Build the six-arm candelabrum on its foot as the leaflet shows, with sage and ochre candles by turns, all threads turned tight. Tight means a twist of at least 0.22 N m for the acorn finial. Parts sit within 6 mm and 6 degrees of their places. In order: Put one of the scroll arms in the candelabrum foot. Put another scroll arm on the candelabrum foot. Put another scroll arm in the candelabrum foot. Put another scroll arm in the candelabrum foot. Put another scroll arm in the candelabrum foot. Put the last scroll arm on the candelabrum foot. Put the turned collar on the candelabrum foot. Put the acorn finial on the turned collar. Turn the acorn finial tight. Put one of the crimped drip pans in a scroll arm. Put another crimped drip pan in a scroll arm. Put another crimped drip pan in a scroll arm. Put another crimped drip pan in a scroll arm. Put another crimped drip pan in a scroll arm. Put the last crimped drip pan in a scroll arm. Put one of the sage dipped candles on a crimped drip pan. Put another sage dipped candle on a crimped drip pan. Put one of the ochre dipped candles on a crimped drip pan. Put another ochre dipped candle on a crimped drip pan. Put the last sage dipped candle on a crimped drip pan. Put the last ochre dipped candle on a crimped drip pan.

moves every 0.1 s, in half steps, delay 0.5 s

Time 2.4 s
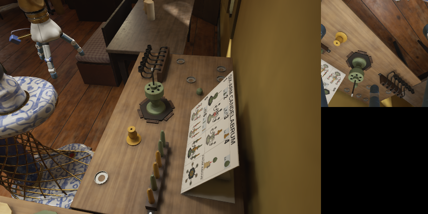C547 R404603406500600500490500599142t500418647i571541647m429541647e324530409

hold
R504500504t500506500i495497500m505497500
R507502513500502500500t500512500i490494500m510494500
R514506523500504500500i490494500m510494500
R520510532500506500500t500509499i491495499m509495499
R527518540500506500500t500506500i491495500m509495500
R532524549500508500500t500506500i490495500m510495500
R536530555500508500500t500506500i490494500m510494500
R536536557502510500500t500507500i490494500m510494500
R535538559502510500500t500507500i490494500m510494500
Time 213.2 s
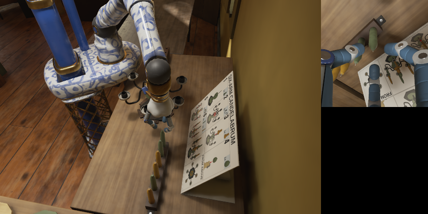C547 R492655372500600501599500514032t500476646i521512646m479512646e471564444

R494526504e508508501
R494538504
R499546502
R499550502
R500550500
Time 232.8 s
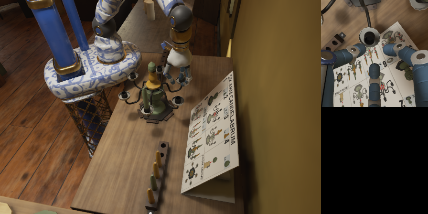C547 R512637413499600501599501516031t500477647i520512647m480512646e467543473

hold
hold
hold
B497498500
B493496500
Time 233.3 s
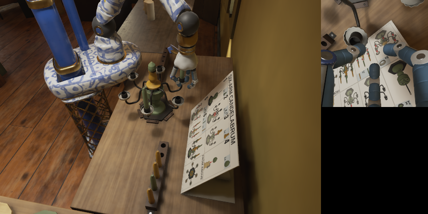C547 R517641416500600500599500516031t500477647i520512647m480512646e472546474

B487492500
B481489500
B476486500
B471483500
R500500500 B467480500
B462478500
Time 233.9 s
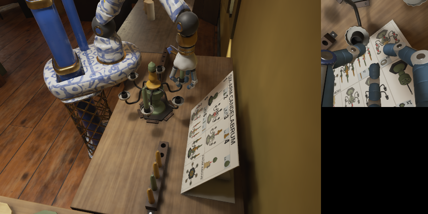C547 R516641414500600500599500517031t500477647i520512647m480512646e471546473

B459476500
B456475501
B454473501
B452472500
B452472500
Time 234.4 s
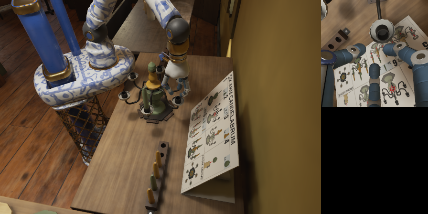C547 R507641402500600500599500517031t500477647i520512647m480512646e462546460

B452472500
B453472500
B454473500
B456474500
B458475500
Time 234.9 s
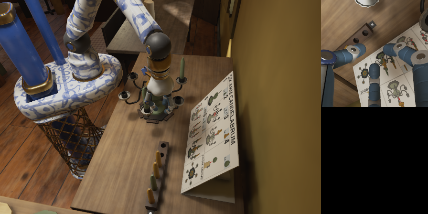C547 R493641383500600500599500517031t500477647i520512647m480512646e446546439

B461477500
B465480501
B470483501
B475485500
B480488500
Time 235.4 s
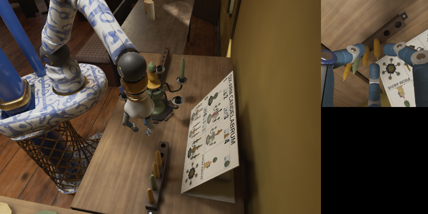C547 R475641357500600500599500517031t500477647i520512647m480512646e430546416

B485491500
B491495500
hold
hold
hold
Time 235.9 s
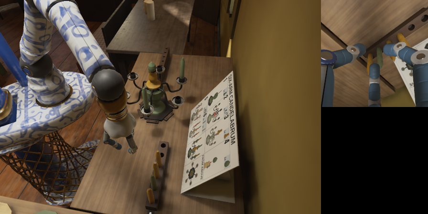C547 R463641341500600500599500517031t500477647i520512647m480512646e418546400

hold
R517506507
R536514517
R562530528
R580544533
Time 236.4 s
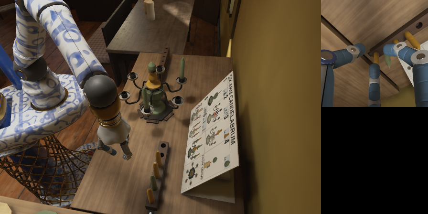C547 R461642337500600500599500517031t500477647i520512647m480512646e415546396

R591552537
R588550538
R570538531501500498500
R549522522
R526510511
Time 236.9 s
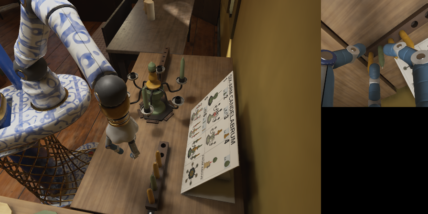C547 R468645340500600500599500517031t500477647i520512647m480512646e420549396

hold
hold
hold
hold
hold
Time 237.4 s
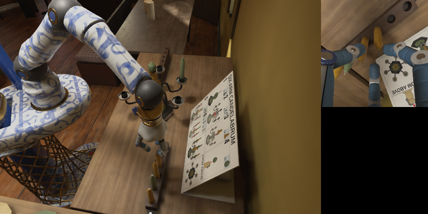C547 R487655348499600500599501517031t500477647i520512647m480512646e432560396

R499498497
hold
hold
hold
R499514502
R497528503
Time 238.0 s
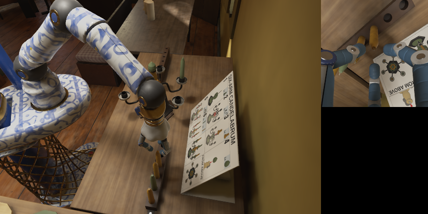C547 R488656348500600500599500517031t500477647i520512647m480512646e432561396

R497540503
R497546501
R500550500
R500550500
R500544500
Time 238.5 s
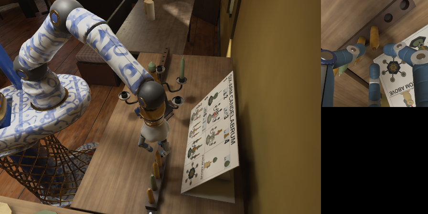C547 R488657348500600500599500517031t500477647i520512647m480512646e432561396

R500534500
R500518500
hold
hold
hold
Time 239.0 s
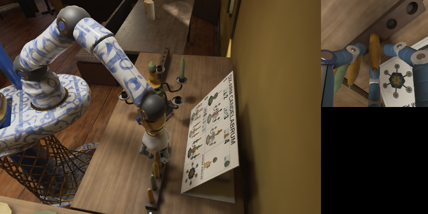C547 R488670348500600500599500517031t500477647i520512647m480512646e435566395

Rt500503500i498498500m502499500
Rt500509500i493496500m506496500
Rt500505500i497498500m503498500
Rt500505498i494496498m506496498
Rt500502500i498499500m501499500
Rt500504500i496498500m503498500
Rm502499501
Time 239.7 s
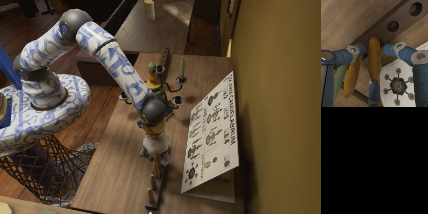C547 R488673348500600500599500517030t500477647i520512647m480512646e437568394

Rt500499500i500500501m503498500
Rt500504498i495497497m504498498
Rt500509495i489493493m510494494
Rt500512494i485492491m513493492
hold
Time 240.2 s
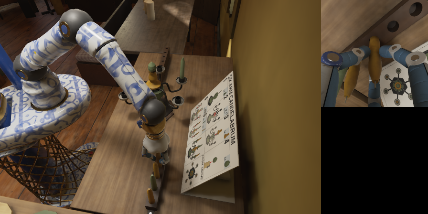C547 R488673348500600500599500517017t500485647i514508647m485508646e437568394

R500496500
R500482500t500511495i487492492
R500462500i486492492m513493493
R499446502
R503438508m513492492
R513432531t500512494i485491491m514492492
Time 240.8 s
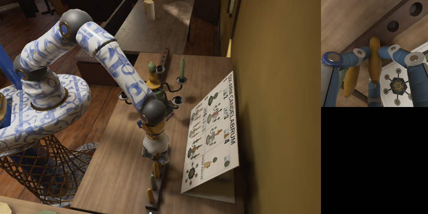C547 R488673348500600500599500517013t500486646i513507646m487507646e437568394

R521428558e488472545
R529428583
R531432597
R531438604
R529442609
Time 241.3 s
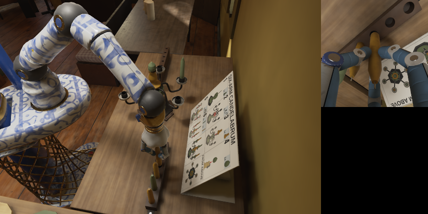C547 R488663349501600500599499517013t500486646i513507646m487508646e434563396

R524446611
R519448612
R514450614
R510452617
R505456619
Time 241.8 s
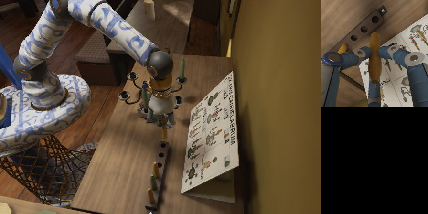C547 R495645370501600500599499517013t500486646i513507646m487508646e430555409

R501460619
R497464618
R492466620
R485472621
R479478621
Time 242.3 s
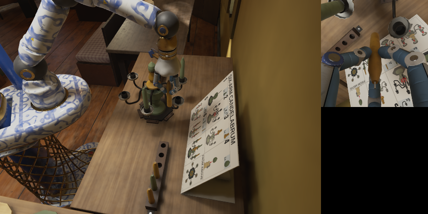C547 R500632400501600500599499517013t500486646i513507646m487508646e425550422

R474488621
R470500620
R469522608e483504547
R471540592
R481546557500500500500
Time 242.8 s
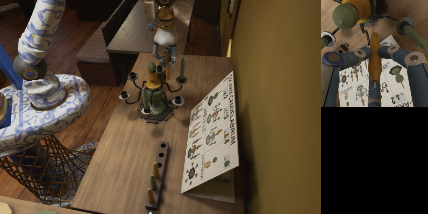C547 R499623431500600500599500517013t500486646i513507646m487508646e419548433

R490540524
R498526506
R499512502
hold
hold
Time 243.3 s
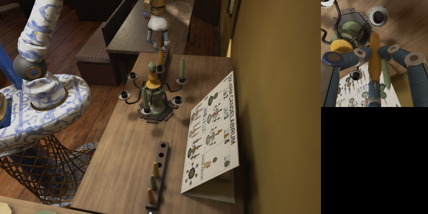C547 R493625460500600500599500517013t500486646i513507646m487508646e414548444

hold
R495504507497500501500
R492508514
R493510512497500501500
R497510503
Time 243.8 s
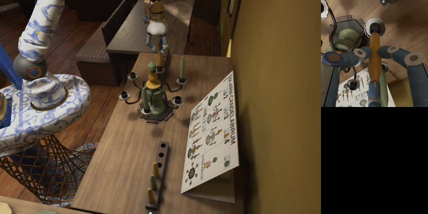C547 R491632464500600500599500517013t500486646i513507646m487508646e415549446

R501512498
R501512498
R500508500
hold
hold
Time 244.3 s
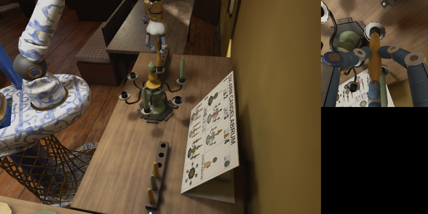C547 R490633466500600498599501517013t500486646i513507646m487508646e415550447

hold
R500510500
R500520500m514491491
R500524500
R500520500
R498512499
hold
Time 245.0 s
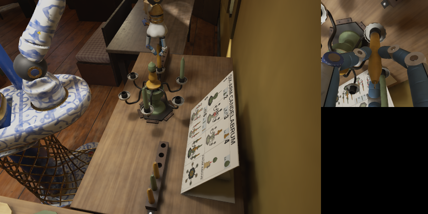C547 R490635466500600498599501517013t500486646i513507646m487508646e415551448

R500502500
hold
Rt500509496i489493494m510493494
Rt500503499i496497498m504498498
Rt500499500i501500500m499500500
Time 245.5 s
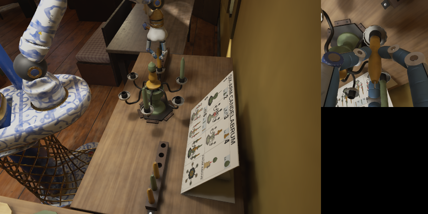C547 R490640466500600498599501517013t500486646i513507646m487507645e416552448

Rt500499500i501501500m499501500
Rt500498500i502501500m499501500
Rt500498500i502501500m498501500
Rt500493500i505503500m495503500
Rt500493500i505503500m494504500
Rt500494500m496503500
Rm498501501
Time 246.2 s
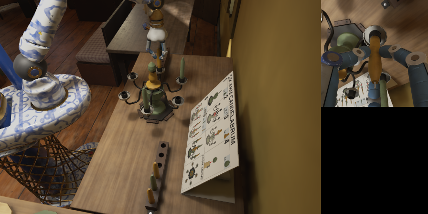C547 R490640466500600498599501517017t500485646i514508646m485508646e416552448

hold
hold
Ri501500500
hold
R500496500
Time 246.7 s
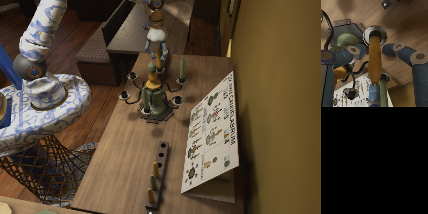C547 R490640466500600498599501517031t500477646i520511646m480512646e416552449

R500480500
R500462500
R500442500
R500428496
R500424474
R500426446
R500440416
R499456392
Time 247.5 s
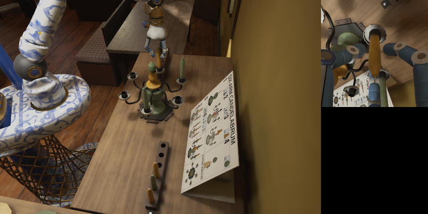C547 R490637466500600498599501517031t500476646i521512646m480512647e415551448

R497474380
R500484374
R500494374
R497502376
R497510376500500500500
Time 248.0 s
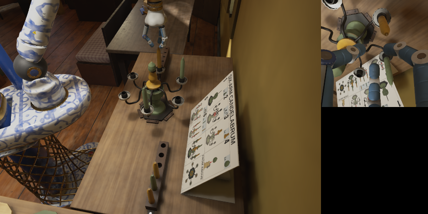C547 R490619456500600499599500517031t500476646i521512646m480512647e411545441

R497516376
R499522376
R499528376
R498534378500500500500e530516469
R497538380
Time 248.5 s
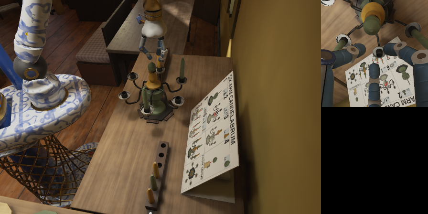C547 R489615423500600499599500517031t500476646i521512646m480512647e409541429

R498544384
R498550384
R499556387
R499560392
R498568395501500498500
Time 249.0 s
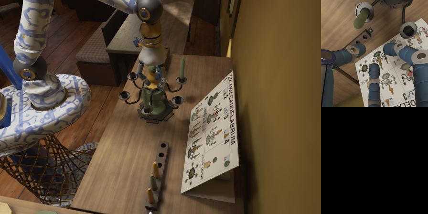C547 R488621391500600500599501517031t500476646i521512646m480512647e414543419

R497574402
R498574410
R500570422
R499558444
R500542463
